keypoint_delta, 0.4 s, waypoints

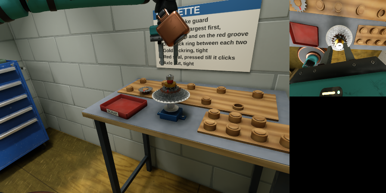R 72 137 588, 1 100 0, 97 -1 -24, 35. Base. Camera 351, -4 41 91, 100 10 0

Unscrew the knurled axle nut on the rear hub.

R501524501517501528477501468 B500500500
